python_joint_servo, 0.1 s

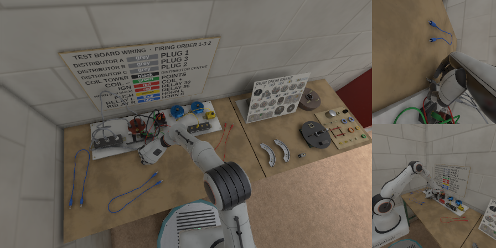R joints -17 46 96 -100 -63 4, 599 346 14, 44 48 -76, -83 54 -15, 7, tips 24 46 155, 25 88 156, 9 62 98, -14 58 84, -31 57 76. Torso joints 539. Base. Camera 300 244 989, 42 -14 -89, -9 -99 11
arm.servo_j([-0.295, 0.806, 1.671, -1.752, -1.104, 0.075])
arm.gripper.move(0.007)
arm.move_thumb(0.024, 0.046, 0.155)
arm.move_index(0.025, 0.088, 0.156)
arm.move_middle(0.009, 0.062, 0.098)
arm.move_ring(-0.014, 0.058, 0.084)
arm.move_little(-0.031, 0.057, 0.076)
torso.move(0.539)
base.move(0.000, 0.000, 0.000)

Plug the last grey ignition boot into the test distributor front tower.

arm.gripper.move(0.009)
arm.move_thumb(0.024, 0.045, 0.155)
arm.move_index(0.025, 0.088, 0.157)
arm.move_middle(0.009, 0.062, 0.103)
arm.move_ring(-0.014, 0.058, 0.088)
arm.move_little(-0.030, 0.057, 0.081)
